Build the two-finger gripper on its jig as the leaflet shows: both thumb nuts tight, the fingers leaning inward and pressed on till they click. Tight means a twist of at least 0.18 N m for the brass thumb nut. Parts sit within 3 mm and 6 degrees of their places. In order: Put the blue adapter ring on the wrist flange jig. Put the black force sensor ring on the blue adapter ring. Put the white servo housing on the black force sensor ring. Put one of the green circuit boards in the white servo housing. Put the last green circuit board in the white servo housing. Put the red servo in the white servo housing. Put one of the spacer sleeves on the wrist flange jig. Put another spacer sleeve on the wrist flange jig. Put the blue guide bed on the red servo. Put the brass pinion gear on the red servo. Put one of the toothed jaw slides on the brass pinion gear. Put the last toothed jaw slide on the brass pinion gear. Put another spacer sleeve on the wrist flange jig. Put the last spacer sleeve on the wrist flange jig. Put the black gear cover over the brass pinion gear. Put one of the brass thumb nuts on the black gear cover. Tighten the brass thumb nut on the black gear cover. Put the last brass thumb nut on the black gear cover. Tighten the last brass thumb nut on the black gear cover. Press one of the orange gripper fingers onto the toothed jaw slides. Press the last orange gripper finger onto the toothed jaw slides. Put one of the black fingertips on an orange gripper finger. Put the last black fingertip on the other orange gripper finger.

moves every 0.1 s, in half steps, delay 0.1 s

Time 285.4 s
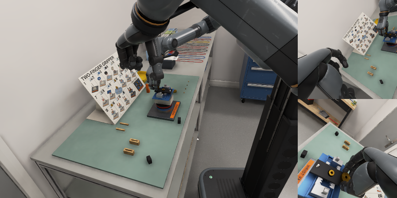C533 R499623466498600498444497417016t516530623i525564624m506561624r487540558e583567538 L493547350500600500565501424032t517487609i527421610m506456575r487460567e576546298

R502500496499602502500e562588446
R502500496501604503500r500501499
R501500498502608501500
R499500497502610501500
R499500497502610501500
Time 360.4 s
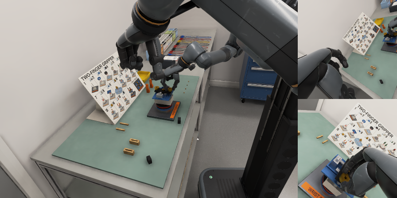C533 R516623459493600499405494532016t515529623i525563624m506560624r487542557e612596510 L493547350499600500565500424032t517487609i527421610m506456575r487460567e576546298

R497498496502582501500t501502500i500499500m500499500r500499500
R497498496503556499500t500499500i500501500m500501500r500499500
R499500497503526499500i500502500m500501500
Rt501499500i500503500m500502500
Rt501499500i500503500m500502500
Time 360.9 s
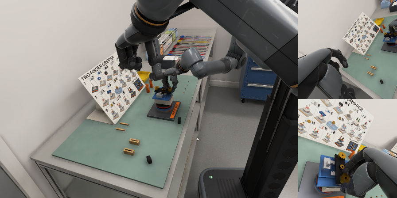C533 R516623459494600503435493576021t513527624i525565624m506563624r487542557e607603487 L493547349500600500565500424032t517487609i527421610m506456575r487460567e576546298

Rt501497499m500503499
hold
Rt501499500i500501500m500503500r500499502
R500498500500492500500t501500500r500499505
R500496500500470500500t502501501i500501500m500502501r500498506e508494539
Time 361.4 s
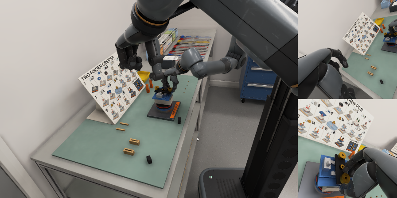C533 R515623459494600503435493575026t515524623i525568624m506567624r487541558e606603487 L493547349500600500565500424032t517487609i527421610m506456575r487460567e576546298

R499498502500444500500r500499506
R500500504500418500500r500500505
R501500503500400500500e528450625
R501498503500394500500
R501498503498392499500r500500501
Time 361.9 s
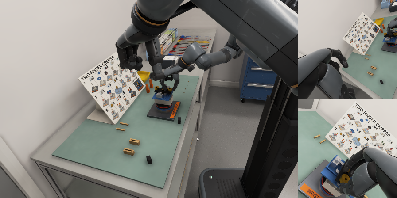C533 R515623459493600500402493516027t517525624i525568624m506568625r487540566e611597508 L493547350499600500565501424032t517487609i527421610m506456575r487460567e576546298

R500498500498392499500e473398625
R498498499497394501500
R497498501497404501500
R497498501498412499500
R496500503498424499500
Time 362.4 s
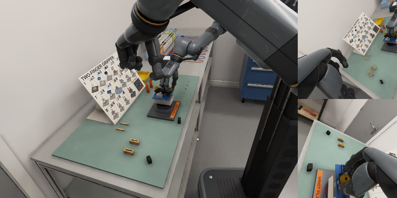C533 R516623459496600495430494428027t517525624i525568624m506568625r487540567e601570539 L493547350499600500565501424032t517487609i527421610m506456575r487460567e576546298

R496502503498440499500t500502499i500499500m500498500
R497500501498462499500i500496500m500495500
R500498500t500501500m500495500
Rt500499500i500496500m500495500
Ri500496500m500495500
